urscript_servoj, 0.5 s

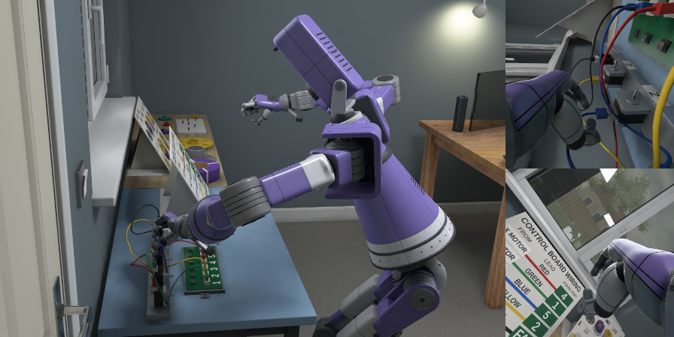R joints 90 115 -70 123 20 3 54, 467 -424 335, 71 -7 -70, 65 44 62, 14, tips 17 27 106, 17 67 108, 7 43 74, -10 40 66. L joints 112 55 -119 106 -35 -27 65, 603 174 103, 80 13 -58, -30 93 -20, 11, tips 17 -29 106, 18 -65 108, 6 -43 73, -10 -40 65. Torso joints 402. Base. Camera 0 1576 843, 20 -92 -32, -97 -22 3
servoj([1.5667, 2.0124, -1.2148, 2.1485, 0.3520, 0.0511, 0.9501]) # right
rq_move(218) # right
set_thumb([0.017, 0.027, 0.106]) # right
set_index([0.017, 0.067, 0.108]) # right
set_middle([0.007, 0.043, 0.074]) # right
set_ring([-0.010, 0.040, 0.066]) # right
servoj([1.9470, 0.9651, -2.0820, 1.8509, -0.6142, -0.4762, 1.1336]) # left
rq_move(227) # left
set_thumb([0.017, -0.029, 0.106]) # left
set_index([0.018, -0.065, 0.108]) # left
set_middle([0.006, -0.043, 0.073]) # left
set_ring([-0.010, -0.040, 0.065]) # left
set_torso([0.402])
set_base([0.000, 0.000, 0.0000])

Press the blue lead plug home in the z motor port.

set_thumb([0.017, 0.026, 0.107]) # right
set_index([0.017, 0.068, 0.107]) # right
set_ring([-0.010, 0.041, 0.066]) # right
servoj([1.9456, 0.9834, -2.0824, 1.8684, -0.6201, -0.4773, 1.1286]) # left
rq_move(249) # left
set_thumb([0.017, -0.034, 0.106]) # left
set_index([0.018, -0.058, 0.108]) # left
set_middle([0.006, -0.043, 0.074]) # left
set_ring([-0.010, -0.041, 0.066]) # left
set_base([0.000, 0.000, -0.0001])
